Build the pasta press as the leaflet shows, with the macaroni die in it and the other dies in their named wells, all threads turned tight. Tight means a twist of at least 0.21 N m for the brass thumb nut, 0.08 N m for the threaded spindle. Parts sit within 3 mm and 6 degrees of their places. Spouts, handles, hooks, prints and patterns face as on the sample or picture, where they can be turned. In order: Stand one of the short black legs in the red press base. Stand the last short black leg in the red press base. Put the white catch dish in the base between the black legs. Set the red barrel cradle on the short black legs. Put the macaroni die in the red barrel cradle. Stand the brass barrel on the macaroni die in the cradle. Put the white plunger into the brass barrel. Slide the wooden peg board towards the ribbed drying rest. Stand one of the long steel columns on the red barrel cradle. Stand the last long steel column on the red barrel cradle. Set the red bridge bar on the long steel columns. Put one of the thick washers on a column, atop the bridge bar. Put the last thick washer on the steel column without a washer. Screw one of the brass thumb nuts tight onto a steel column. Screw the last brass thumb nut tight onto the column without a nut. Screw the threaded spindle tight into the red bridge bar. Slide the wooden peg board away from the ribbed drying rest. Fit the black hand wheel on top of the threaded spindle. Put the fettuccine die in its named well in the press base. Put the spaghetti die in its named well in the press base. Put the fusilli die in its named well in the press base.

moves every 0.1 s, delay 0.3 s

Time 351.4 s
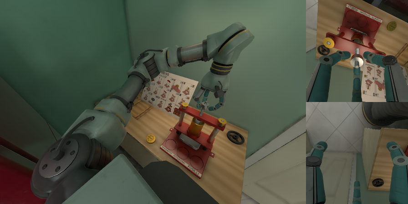C540 R618597244500600500459500591142t500418647i571541647m429541647e633557178 L557569331500600500402500479035t500526647i522487647m478487647e494535351 E544539

L499499500500506500500t500495500i496503500
L499499500500515500500t500495500i496503500m504503500
L498499500500526500500t500496500i496503500m504502500
L498499500500541500500t500497498i496502498m506503497
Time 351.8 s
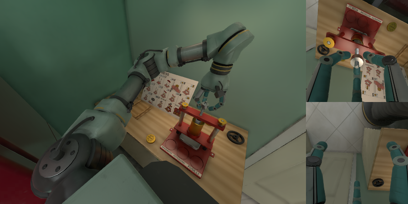C540 R618597244500600500459500591142t500418647i571541647m429541647e633557178 L557569331500600500402500479032t500524647i521487647m479488647e494535351 E544539

L498499500500554500500t500493496i491505495m511505494
L498499500500562500500t500490495i487508493m515508492
L498499500500566500500i487508493
L498498500500568500500
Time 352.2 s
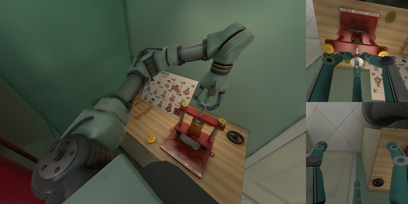C540 R618597244500600500459500591142t500418647i571541647m429541647e633557178 L557569331500600500400500510026t500520646i518489647m481490647e494533351 E544539

L498498500500569500500t500489495i486509492m516508492
L499498501500569500500t500488495i484510491m518509491
L499498501500569500500t500486494i482511490m520510489
L499498501500569500500
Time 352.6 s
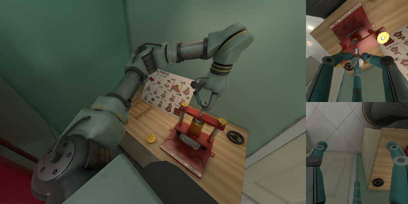C540 R618597244500600500459500591142t500418647i571541647m429541647e633557178 L557570331499600500431500573024t500519646i517490646m482490646e492529350 E544539

L499498500500569500500m519511489
L499498500500569500500t500487494e499493498
L499498500500569500500
L499498500500570500500
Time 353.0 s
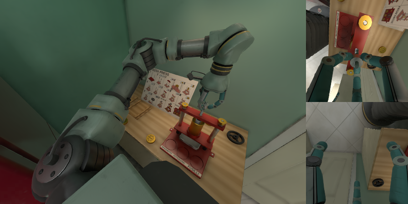C540 R618597244500600500459500591142t500418647i571541647m429541647e633557178 L558570332499600500500500600023t500519646i517490646m483490646e491524349 E544539

L499498500500570500500
L499498500500570500500
L499498500500569500500
L499498500500569500500
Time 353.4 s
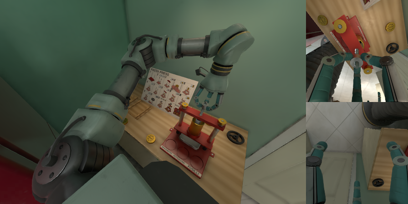C540 R618597244500600500459500591142t500418647i571541647m429541647e633557178 L558570332499600501569500573023t500519646i517489646m482490646e490522349 E544539

L499498500500569500500
L499498500500569500500
L499498500500569500500m520510489
L499498500500569500500
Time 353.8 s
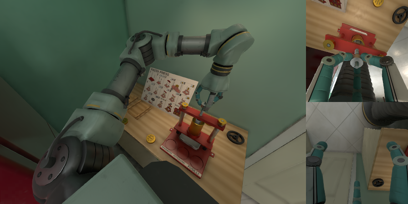C540 R618597244500600500459500591142t500418647i571541647m429541647e633557178 L558570332500600501600500506023t500519646i517490646m482490646e490519348 E544539

L499498499500569500500
L499498499500570500500
L499498499500570500500
L499498500500570500500
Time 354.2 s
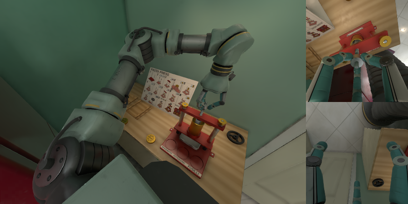C540 R618597244500600500459500591142t500418647i571541647m429541647e633557178 L558570331500600500577500436023t500519646i517490646m482490646e489516347 E544539

L498498500500569500500
L498498500500569500500
L498498499500569500500
L498498500500569500500i483511490m521509489
